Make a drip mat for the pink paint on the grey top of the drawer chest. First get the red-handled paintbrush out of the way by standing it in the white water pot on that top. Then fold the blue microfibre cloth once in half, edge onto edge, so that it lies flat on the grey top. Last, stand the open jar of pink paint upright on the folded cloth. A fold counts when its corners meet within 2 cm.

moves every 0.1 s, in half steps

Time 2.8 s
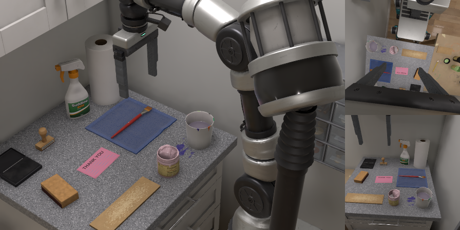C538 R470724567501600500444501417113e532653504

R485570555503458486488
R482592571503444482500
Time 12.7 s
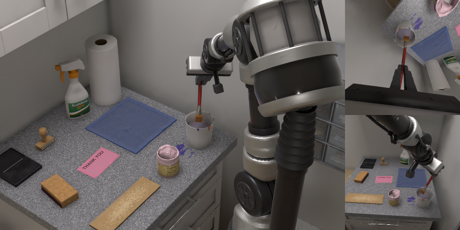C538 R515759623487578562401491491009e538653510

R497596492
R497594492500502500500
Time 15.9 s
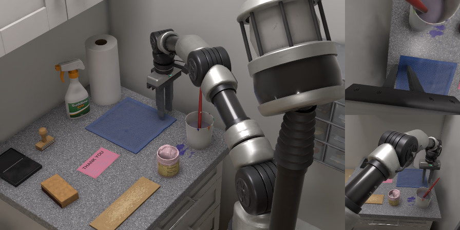C538 R486808646500600499440499420029e517711569

R499516506
hold
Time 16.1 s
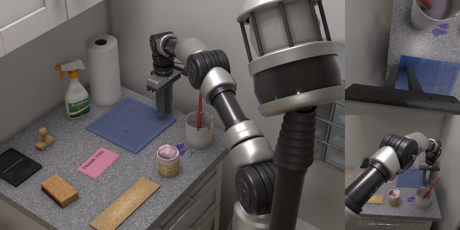C538 R485810646500600499440499420029e517712569

hold
hold
hold
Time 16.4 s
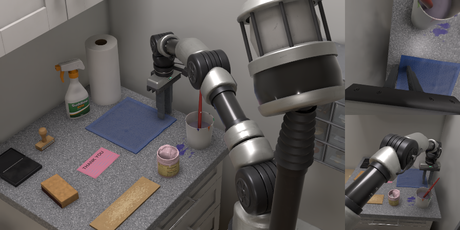C538 R485810646499600499440499420029e517712569

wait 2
R499504498
R497510499502500499500
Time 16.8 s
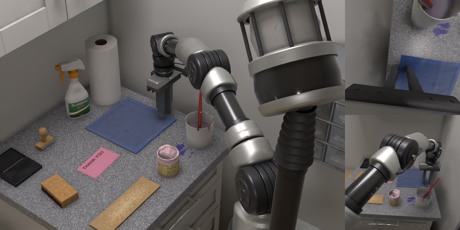C538 R485810646499600499440499420029e517712569

R497514499
R497514499
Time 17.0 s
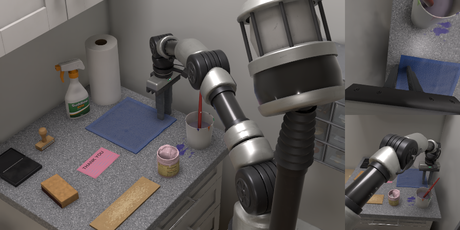C538 R485811646500600500440500420029e517712569

R498510497502500499492
R497510495
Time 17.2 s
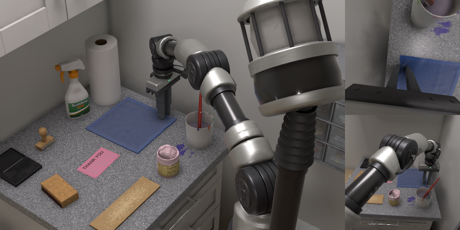C538 R485811646500600500440500420021e517712569

R495508492500500500492
R494508490
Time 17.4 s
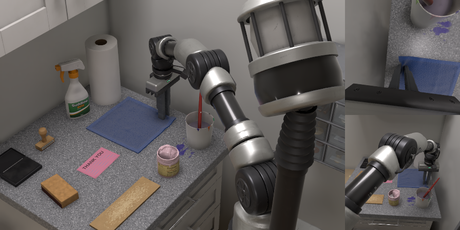C538 R485811646500600501440501420013e516711569

R494508490499500498494
R492508488
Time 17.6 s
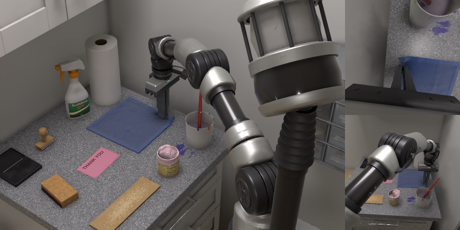C538 R484811645500600501440501420006e516711568

R492508488
R494508490
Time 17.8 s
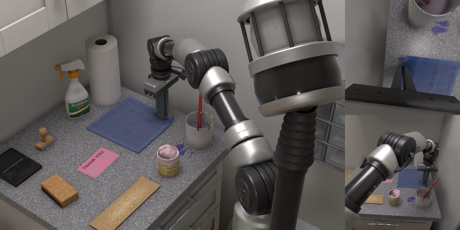C538 R484811644501600501440501420006e516710568

R495508492
hold
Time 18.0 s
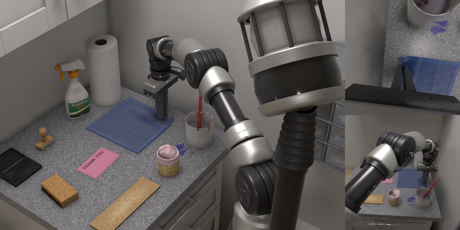C538 R483811644501600501440501420006e515710568

R498508497498500501500
hold
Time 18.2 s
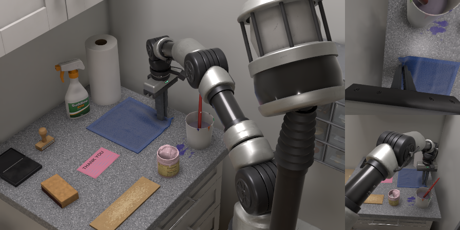C538 R483811644500600501440501420006e515710568

hold
R477494498512500492500
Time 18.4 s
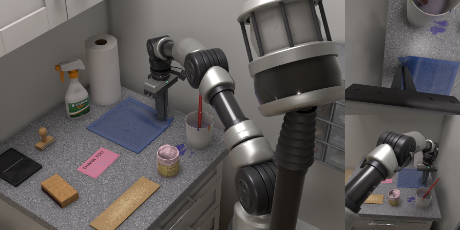C538 R483811644500600501440501420006e515710568

R456478498522500483500
R424464492534500476500
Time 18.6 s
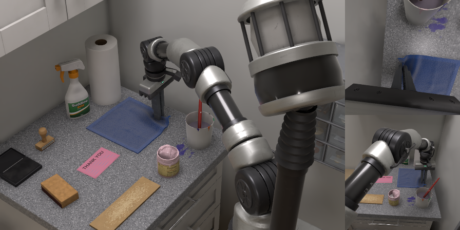C538 R479810644505600507440509420006e512708566

R408456486538500473500
R402460473539500472500
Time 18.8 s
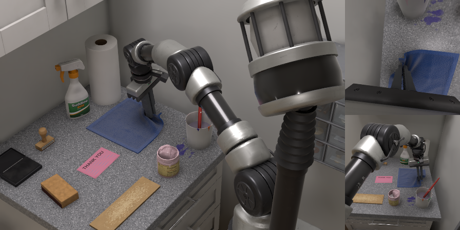C538 R472806643513598518441522422005e505705560

R401468457538500471500
R417478437538500471500
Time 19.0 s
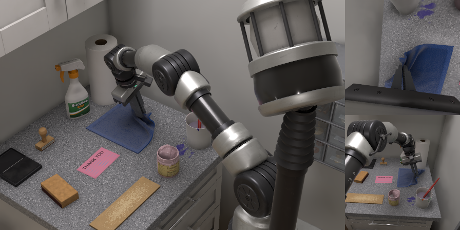C538 R464804639521594528444535425005e496704553

R435488418538500471500
R461494399539500472500
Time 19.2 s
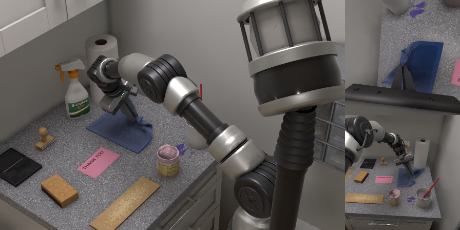C538 R458803632529588537447547429005e487702545

R480500384538500473495
R497506381529500479500
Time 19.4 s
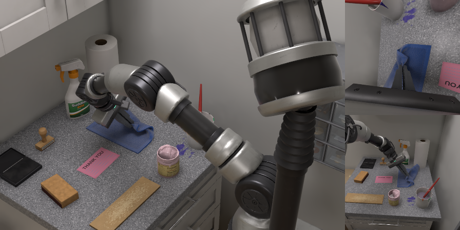C538 R457803623535581547451558435003e480700534

R507510386519500485500
R508514409
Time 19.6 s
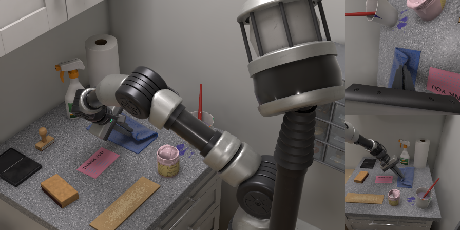C538 R457804614538577551454563438003e476698524

R504518433
R501516461
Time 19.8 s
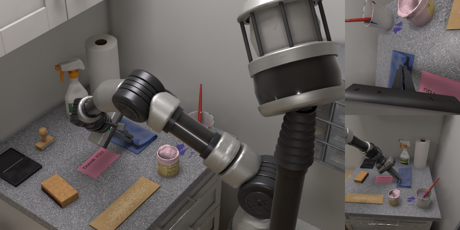C538 R457805608538577551454564438003e474696519

R501510483
hold
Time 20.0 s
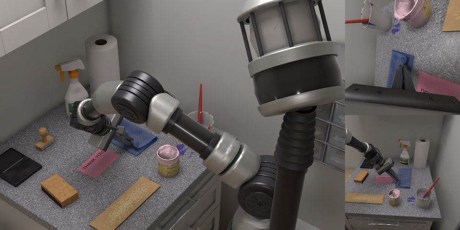C538 R457806607538577551454564438003e474696517

hold
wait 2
R500500493
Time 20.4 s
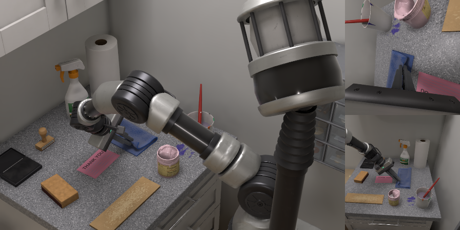C538 R457806607538577551454564438003e474697517

R500500488
R499500487
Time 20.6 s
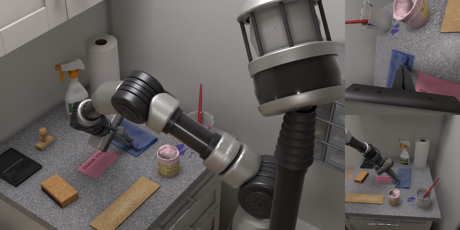C538 R457806606538577551454564438003e474696517

R500502493500500500516
R500502496
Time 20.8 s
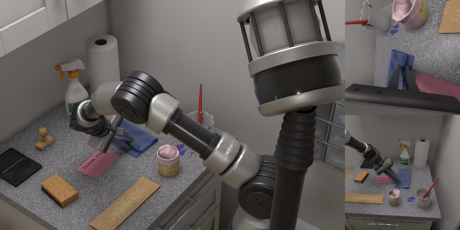C538 R457806605538577551454564438017e474696516

R499498498
R496490493
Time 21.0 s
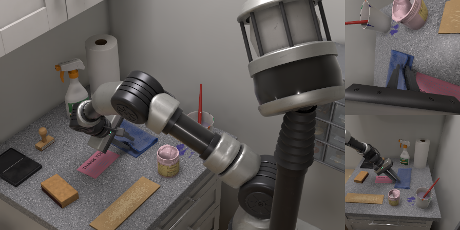C538 R457806605538577551454564438019e474696516

R492480491
R485462481
